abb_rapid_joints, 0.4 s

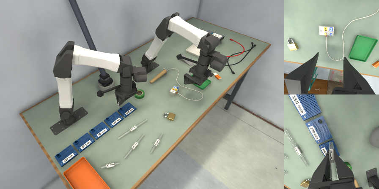R joints 56 15 97 72 85 -23, 219 -69 81, -11 -1 -99, -98 19 11, 13. L joints 0 27 71 84 88 -2, 397 296 121, -4 -4 -100, 2 100 -4, 75. Camera 747 -396 797, -50 46 -73, 70 71 -3
T_ROB_R: MoveAbsJ [56.0,15.0,97.4,71.6,85.1,-23.1], vmax, fine, tool0;
T_ROB_R: g_MoveTo 12.9;
T_ROB_L: MoveAbsJ [-0.4,27.1,71.4,83.8,87.5,-1.9], vmax, fine, tool0;
T_ROB_L: g_MoveTo 75.0;

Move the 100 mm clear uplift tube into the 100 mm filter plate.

T_ROB_R: MoveAbsJ [56.0,15.1,97.4,71.0,85.1,-22.9], vmax, fine, tool0;
T_ROB_R: g_MoveTo 2.9;
